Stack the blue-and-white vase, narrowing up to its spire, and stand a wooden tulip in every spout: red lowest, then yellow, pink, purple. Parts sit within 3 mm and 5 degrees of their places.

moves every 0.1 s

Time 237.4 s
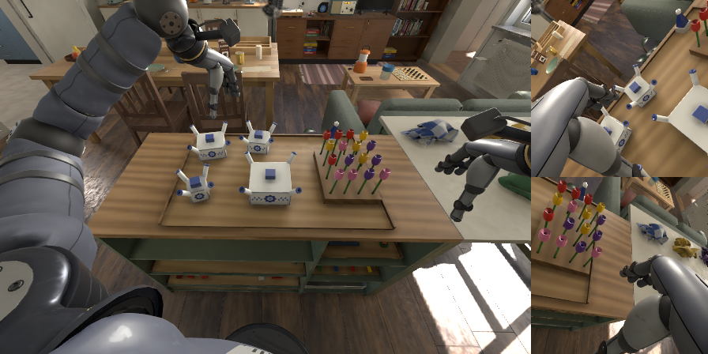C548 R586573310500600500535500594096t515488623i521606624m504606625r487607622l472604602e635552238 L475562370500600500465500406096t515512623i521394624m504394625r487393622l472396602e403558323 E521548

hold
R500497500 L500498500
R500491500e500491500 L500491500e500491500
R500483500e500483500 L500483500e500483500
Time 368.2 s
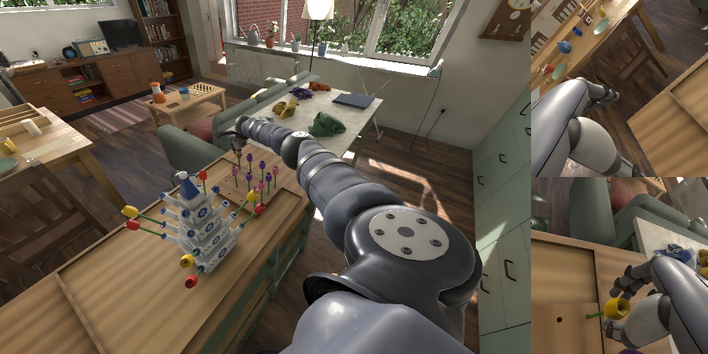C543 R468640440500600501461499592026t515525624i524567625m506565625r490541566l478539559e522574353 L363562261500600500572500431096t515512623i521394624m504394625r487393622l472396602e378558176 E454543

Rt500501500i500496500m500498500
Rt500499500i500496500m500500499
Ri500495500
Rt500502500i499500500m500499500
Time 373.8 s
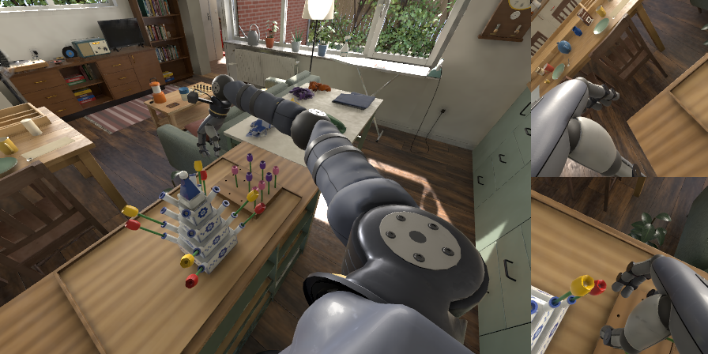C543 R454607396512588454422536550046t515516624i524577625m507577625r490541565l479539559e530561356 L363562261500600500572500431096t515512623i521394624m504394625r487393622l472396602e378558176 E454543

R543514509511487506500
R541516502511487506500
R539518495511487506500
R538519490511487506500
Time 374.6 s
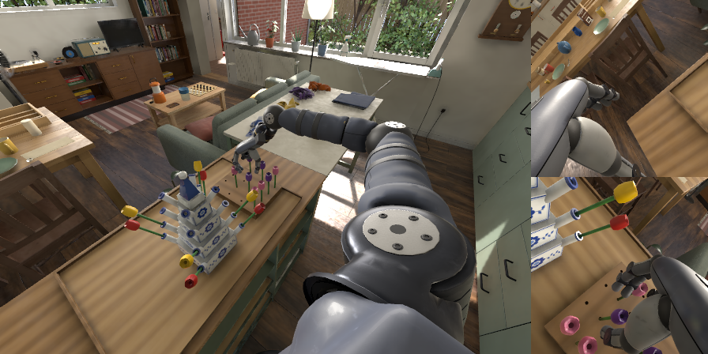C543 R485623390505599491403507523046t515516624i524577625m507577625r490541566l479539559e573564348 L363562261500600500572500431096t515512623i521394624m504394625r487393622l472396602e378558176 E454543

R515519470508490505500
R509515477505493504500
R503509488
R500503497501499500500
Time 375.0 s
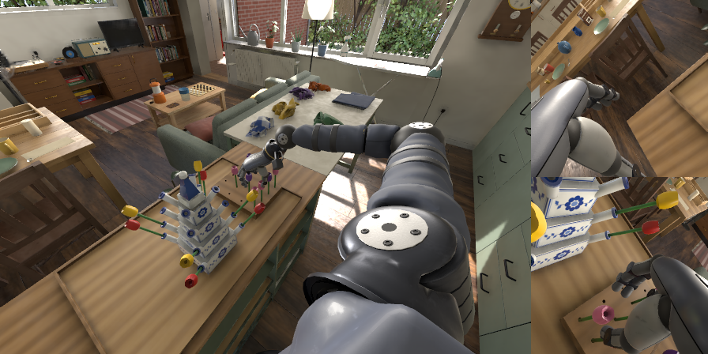C543 R490629380500600500401500513046t515516624i524577625m507577625r490541566l479539559e582562343 L363562261500600500572500431096t515512623i521394624m504394625r487393622l472396602e378558176 E454543

hold
R500500500
R501501500t500503500i500497500m500496500
R501510501t500505500i500495500m500495500
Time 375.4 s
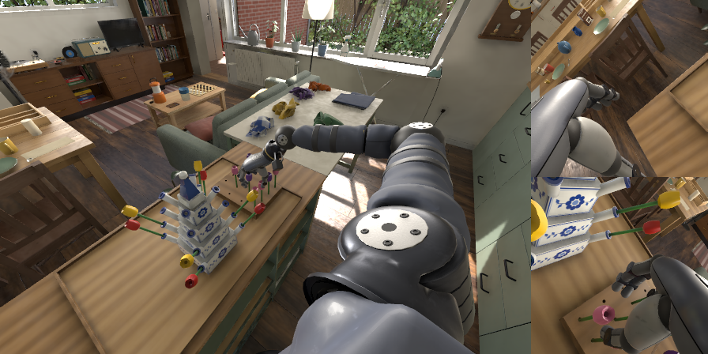C543 R490630380500600500401500513045t515517624i524577625m507577625r490541566l479539559e582562343 L363562261500600500572500431096t515512623i521394624m504394625r487393622l472396602e378558176 E454543

R501520502499500501500t500505500m500495500
R501523502t500505500i500495500m500495500
R501521501t500504500i500495500m500495500
R500513500t500504500i500495500m500495500
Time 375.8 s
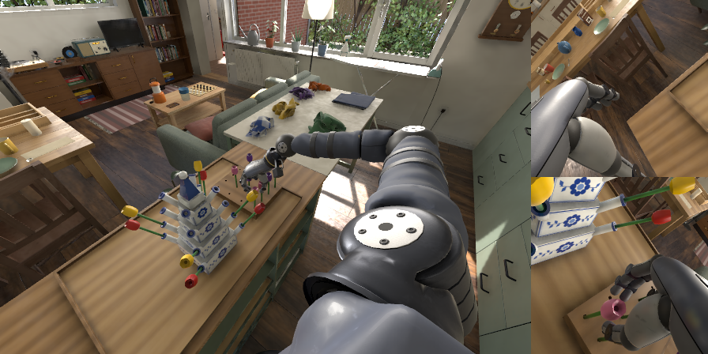C543 R490637381499600499401499513034t515522624i524571625m507571625r490541566l479539559e580565344 L363562261500600500572500431096t515512623i521394624m504394625r487393622l472396602e378558176 E454543

Rt500504500i500495500m500495500
R500500499t500504500i500495500m500495500
Rt500504500i500495500m500495500
Rt500505500i499495500m500497500
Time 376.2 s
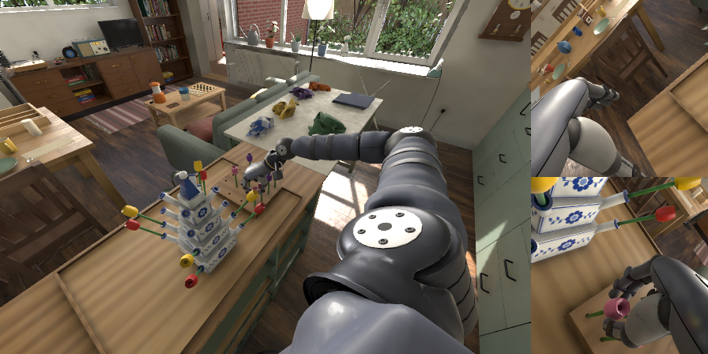C543 R490640381499600500401499513023t515526625i524564626m507565626r490541566l479539559e580565344 L363562261500600500572500431096t515512623i521394624m504394625r487393622l472396602e378558176 E454543

Rt500501500i499499500m500499500
Rt500507498i499497499m499496498r500500499
Rt501514496i499494498m499493497r500500497l501500498
R500500500t501519494i499492497m499491496
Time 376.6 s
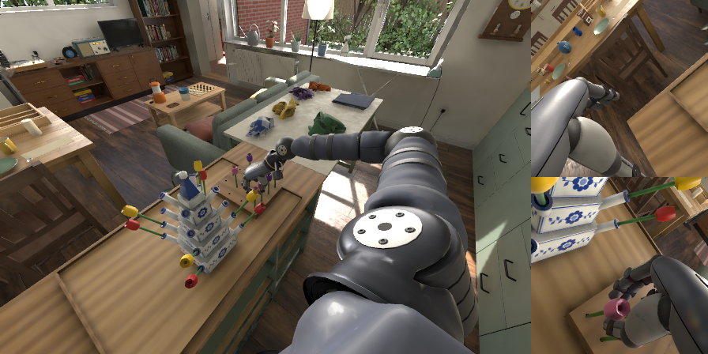C543 R490640381499600499401499513022t515527625i524563626m506564626r490541566l479539559e580565344 L363562261500600500572500431096t515512623i521394624m504394625r487393622l472396602e378558176 E454543

Rr500500497l501501497
R500499500i499491498m500491497r500500497
R500491500t501517495l501500497
R500480500r500500497l500500498
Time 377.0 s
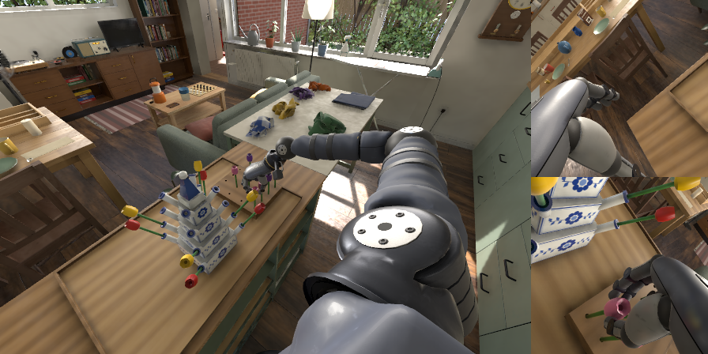C543 R490638381499600499401499513020t515528624i524563626m506564626r490541562l479540556e580565344 L363562261500600500572500431096t515512623i521394624m504394625r487393622l472396602e378558176 E454543

R500467500501499499500t501514497i499493498m500492497l500500498
R500459498502497499500t501512497i499494498m500493497r500501497l500500498
R499453493503493498500l500501498
R499450488505489497500r500501497l500501498
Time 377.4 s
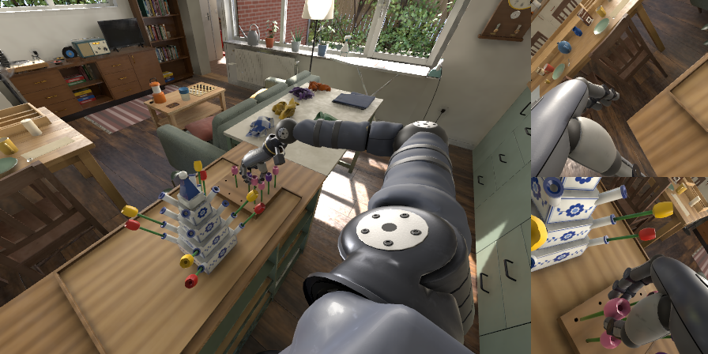C543 R490622380501600502400501508021t515528624i524563626m506563626r490541559l479540553e583561342 L363562261500600500572500431096t515512623i521394624m504394625r487393622l472396602e378558176 E454543

R497450483507486496500t501514496
R496453478507485496500t501515496i498493498m500492497r500501498l500501499
R494455473507485496500t501517495i498492497l500501499
R493457470507484496500t501518495m499491496r500501499
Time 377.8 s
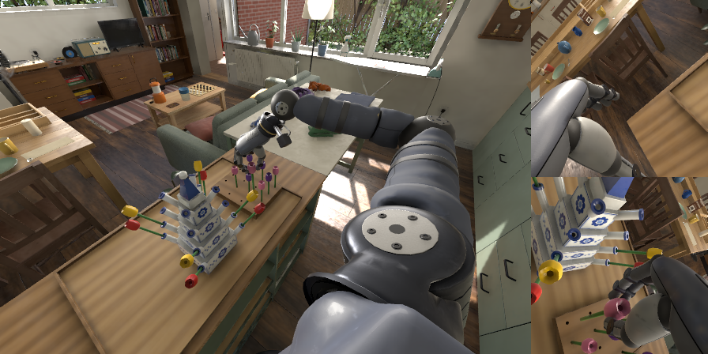C543 R489601371505599514401506486020t515528624i524563626m507563626r490542556l478541551e584558342 L363562261500600500572500431096t515512623i521394624m504394625r487393622l472396602e378558176 E454543

R492459467507484496500
R491462464508484496500e489495508
R489465461508484496500e484496511
R488467460507485496500e479495514
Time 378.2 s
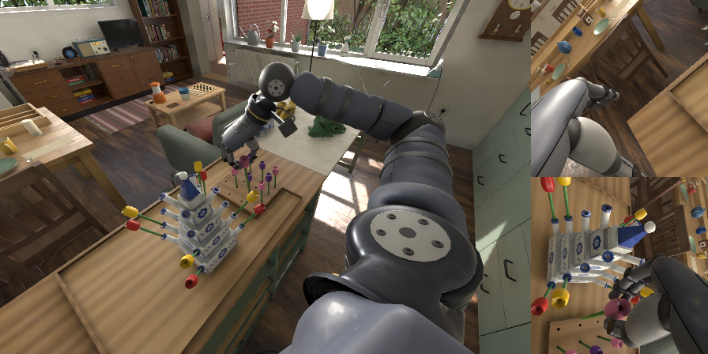C543 R485584356505596528408515465020t515528624i524562625m506563625r490543556l478542551e579556345 L363563261500600500572500431096t515512623i521394624m504394625r487393622l472396602e378558176 E454543

R487471458507485496500e473496515
R485474456507485496500
R484478454507485497500
R482482453507485497500t501515496i499493498m500492497
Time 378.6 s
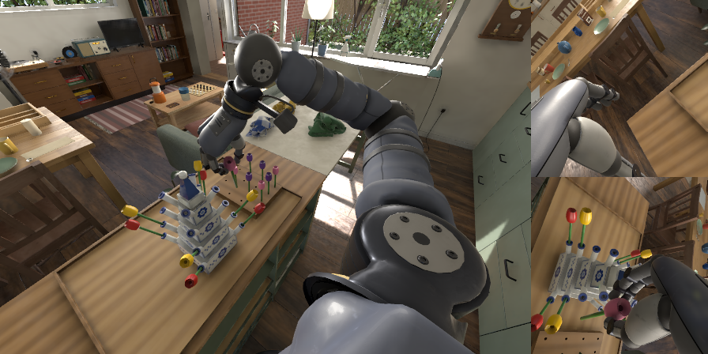C543 R479572338503592539419525447020t515528624i524562625m506563625r490543556l478542551e565553352 L363562261500600500572500431096t515512623i521394624m504394625r487393622l472396602e378558176 E454543

R481487452506486496500t501512497i499494499m500494498
R480492452506487496500
R478498452506487497500i499494498
R477503453506488497500e441486502
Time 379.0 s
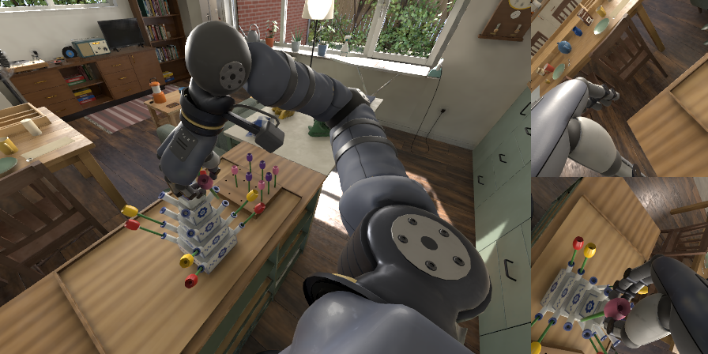C543 R472568320499588548431534436021t515528624i524563626m506563626r490543556l478542551e541549357 L363562261500600500572500431096t515512623i521394624m504394625r487393622l472396602e378558176 E454543

R476511455505489497500e443488498
R476518460505490498500
R478523470504491499500t501513496m500493497
R483526481503492499500t501515496i499493498m500492497
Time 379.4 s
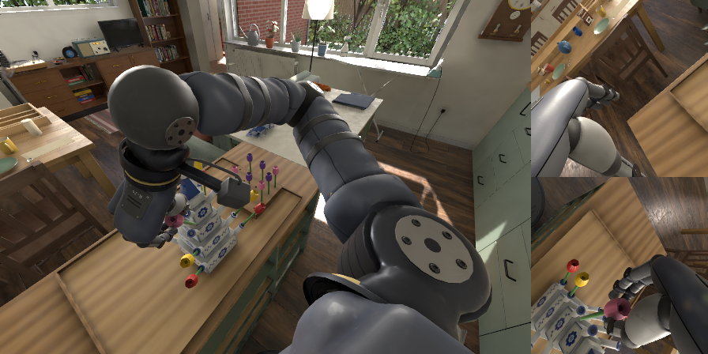C543 R460575301494583555444543429021t515528624i524563625m506563626r490543556l478542551e518546355 L363562261500600500572500431096t515512623i521394624m504394625r487393622l472396602e378558177 E454543

R489525493502494499500t501517495i499492497
R494521501501496499500t501518495m500491496
R498513504t501515496i499493498m500492497
R500504502t501512497i499495499m500493498
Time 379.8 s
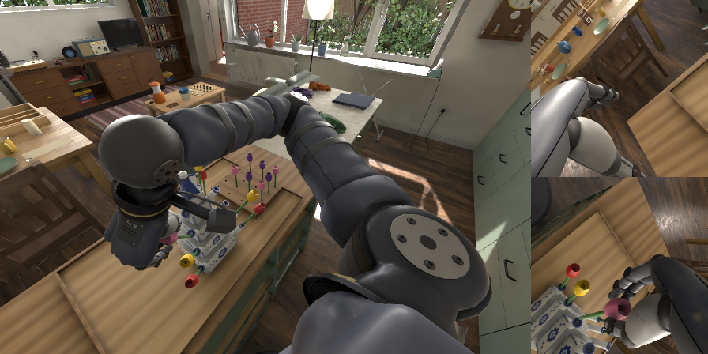C543 R456584299492582556449545426020t515528624i524562625m506563625r490543556l478542551e514551354 L363562261500600500572500431096t515512623i521394624m504394625r487393622l472396602e378558176 E454543

hold
hold
Ri499494498m500493497
hold
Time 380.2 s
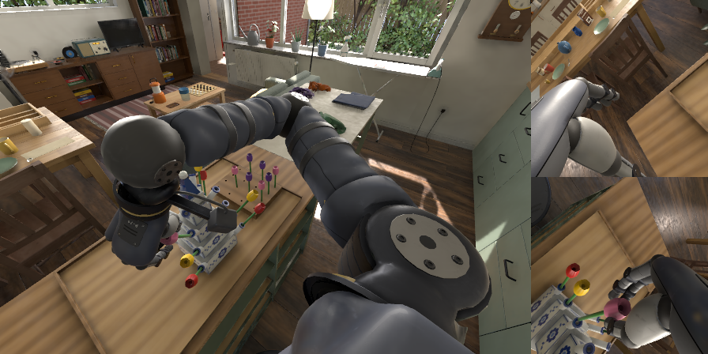C543 R456584300492582556449545426021t515528624i524563625m506564626r490543556l478542551e514551354 L363562261500600500572500431096t515512623i521394624m504394625r487393622l472396602e378558176 E454543

R500502501502499501500
R499506503504499502500
R499510504504499501500
R499511506
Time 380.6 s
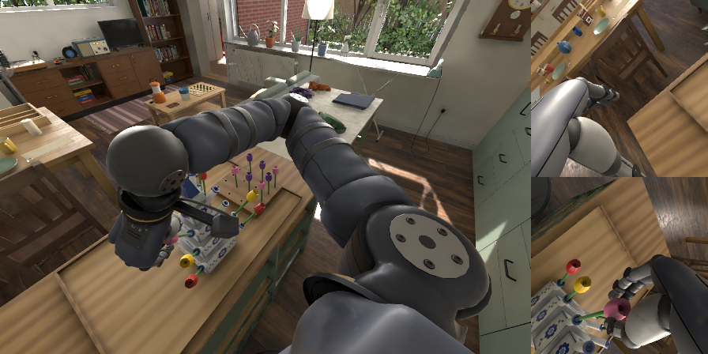C543 R456586300490580559449547428020t515528624i524562625m506563626r490543556l478542551e514552354 L363562261500600500572500431096t515512623i521394624m504394625r487393622l472396602e378558176 E454543

R499512508
R499515510
R499515511
R499513510
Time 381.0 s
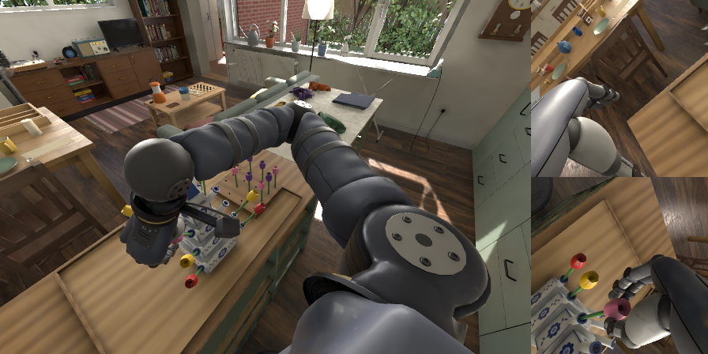C543 R455592305490580560450547428020t515528624i524562625m507563626r490543556l478542551e518556355 L363562261500600500572500431096t515512623i521394624m504394625r487393622l472396602e378558176 E454543

R499509507
hold
R500501500
hold
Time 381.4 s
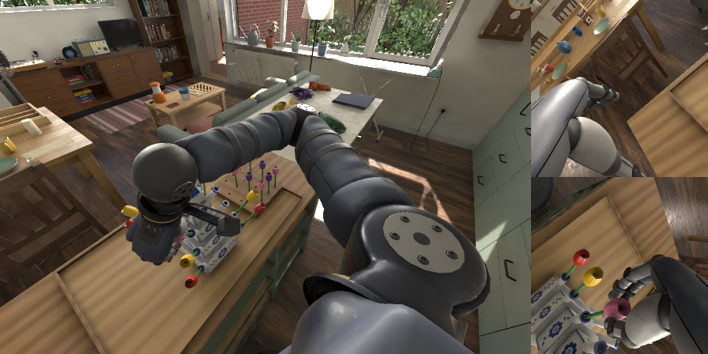C543 R455595307490580560450547428020t515528624i524562625m507563626r490543556l478542551e520558355 L363562261500600500572500431096t515512623i521394624m504394625r487393622l472396602e378558176 E454543

hold
R500499500t501507498i499497499m500496498
R500499499t500501500i500499500m500499500
R500499499t500499500i500501500m500501500
Rt500498500i500503500m500503500
Rt500497500i500504500m500504500
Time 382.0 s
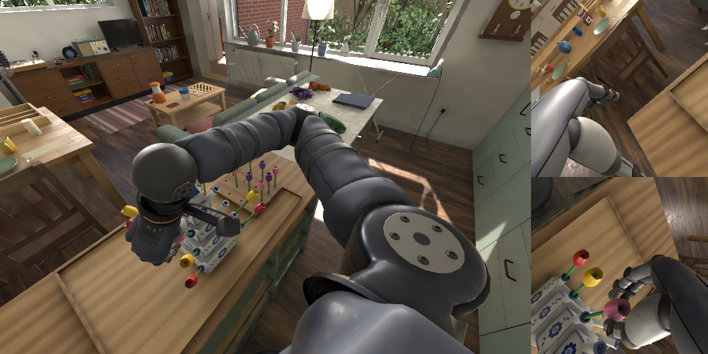C543 R455594306489580560450547428024t515526624i524564625m507565626r490543556l478542551e520558355 L363562261500600500572500431096t515512623i521394624m504394625r487393622l472396602e378558176 E454543

Rt500493500i500508500m500509500r500499502l500499501
R500498499t500491500i500512500m500511500r500499504l500499504
R501491494l500499503
R502482489500501500500r500499506l501499505
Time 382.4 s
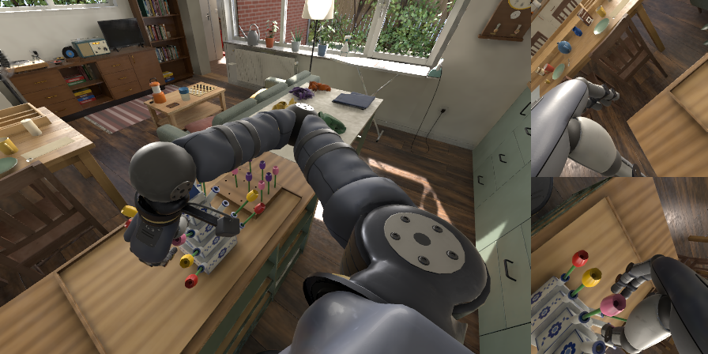C543 R455593305489580560450547428043t514517624i524576625m507576626r490541559l478540554e519556355 L363562261500600500572500431096t515512623i521394624m504394625r487393622l472396602e378558176 E454543

R503476489498502501500
R504473495496504501500r500499505l500500503
R507474509494506501500r500500502l500500502
R509476524493507501500r500500502l500500502
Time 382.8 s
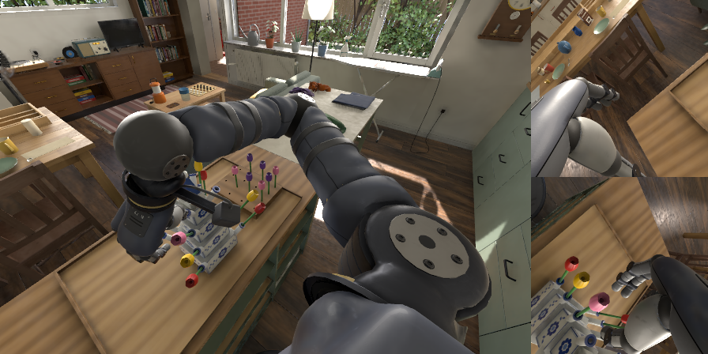C543 R457583303491582557446544428046t514516624i524577625m507577626r490540564l478540557e520551355 L363562261500600500572500431096t515512623i521394624m504394625r487393622l472396602e378558177 E454543

R512481539491509501500i499500500
R515487549490510502500
R516494553489511502500l501499501
R517501553489511502500e555507497
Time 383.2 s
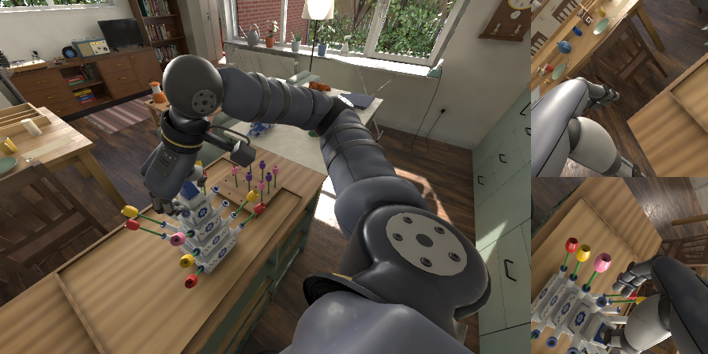C543 R463576322496590544434531431047t514516624i523577625m507577626r490540566l478540559e541554357 L363562261500600500572500431096t515512623i521394624m504394625r487393622l472396602e378558176 E454543

R517507552490511501500e550508494
R517511551490511501500e542510492
R518516550490510502500e536511490
R519520549491510502500e535507489
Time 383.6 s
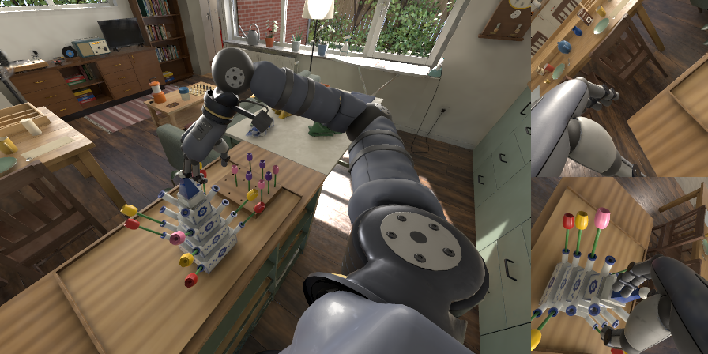C543 R470580344500596529423519439047t514516624i523577625m507577626r490540566l479539560e560557354 L363562261500600500572500431096t515512623i521394624m504394625r487393622l472396602e378558177 E454543

R520524547492509502500
R520527544492508501500
R520530542492508501500
R520532540493508501500
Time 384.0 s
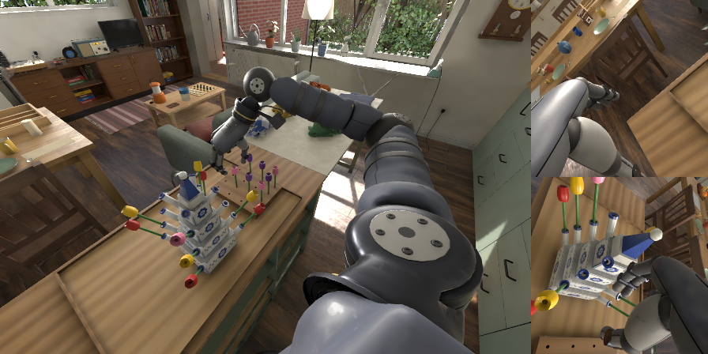C543 R479593363501599516415509447047t514516624i523577625m507577626r490540566l479539560e570561350 L363562261500600500572500431096t515512623i521394624m504394625r487393622l472396602e378558176 E454543

R520535538494507501500
R521537535494506501500
R521539532495506501500
R521541529495505501500
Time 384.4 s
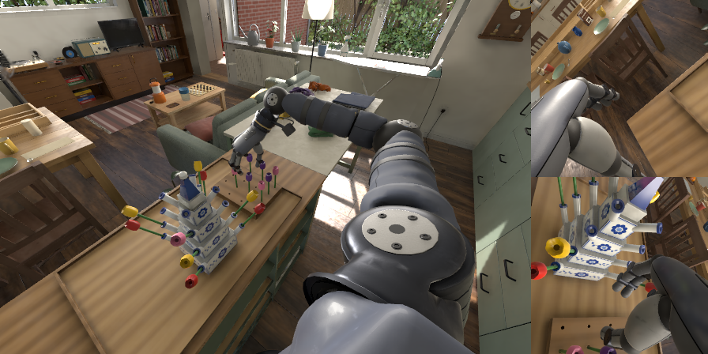C543 R487607377501600507411504455047t514516624i523577625m507577626r490540566l479539560e574563347 L363562261500600500572500431096t515512623i521394624m504394625r487393622l472396602e378558176 E454543

R520542525496504501500
R518541521497504501500
R513535515498503500500
R509526509499502500500
